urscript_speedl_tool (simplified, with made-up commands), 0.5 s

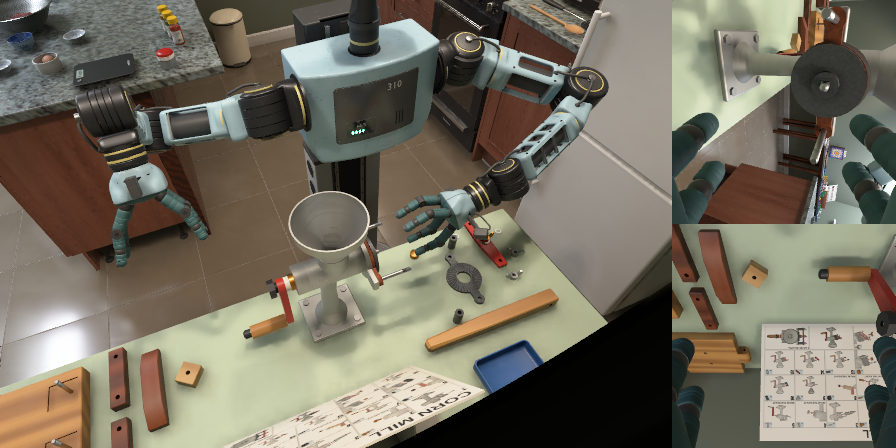R -321 539 439, 19 87 -46, 92 0 38, 112, tips 19 -66 131, 19 66 131, -19 66 131, -19 -66 131. L 122 674 552, -89 34 -31, -32 -94 -12, 84, tips 19 50 131, 19 -50 131, -19 -50 131, -19 50 131. Base. Camera 832, -4 76 65, 100 5 0

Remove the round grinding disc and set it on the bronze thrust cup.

right: speedl(in_tool([0.000, -0.001, 0.000, 0.00, 0.00, 0.00]), a=5)
right: rq_move(0)
right: set_thumb([0.000, 0.000, 0.000])
right: set_index([0.000, 0.000, 0.000])
right: set_middle([0.000, 0.000, 0.000])
right: set_ring([0.000, 0.000, 0.000])
left: speedl(in_tool([0.018, 0.013, 0.015, -0.31, 0.02, -0.01]), a=5)
left: rq_move(63)
left: set_thumb([0.000, 0.000, 0.000])
left: set_index([0.000, 0.000, 0.000])
left: set_middle([0.000, 0.000, 0.000])
left: set_ring([0.000, 0.000, 0.000])
set_base([0.000, 0.000, 0.000])
